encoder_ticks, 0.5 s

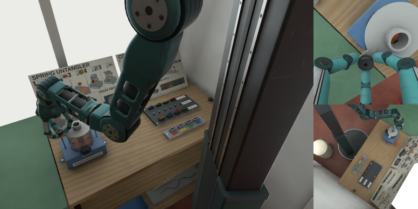R joints 29 16 89 -9 -66 -167, 473 -242 166, 0 -1 -100, -74 67 -1, 30, tips 0 -23 152, 20 12 152, -21 12 152. Torso joints 824. Base. Camera 107 386 759, -3 -80 -60, -100 4 0
2383,2233,3064,1945,1296,148,30,0,-23,152,20,12,152,-21,12,152,824,0,0,2048

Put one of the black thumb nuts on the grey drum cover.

2384,2231,3064,1945,1297,150,26,0,-23,152,16,10,152,-17,10,152,824,0,0,2048
